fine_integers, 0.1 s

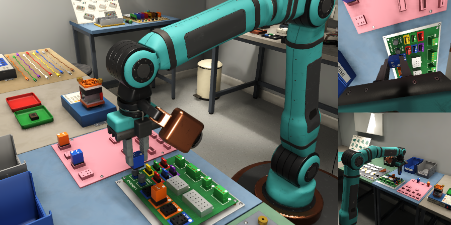R 703 162 96, 0 -1 -100, -97 -26 0, 27. Camera 838 751 512, -30 -84 -45, -94 34 0
70324,16192,9596,24899,-19053,141,2652

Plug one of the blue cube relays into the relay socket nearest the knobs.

68251,19068,7570,24932,-19073,33,0
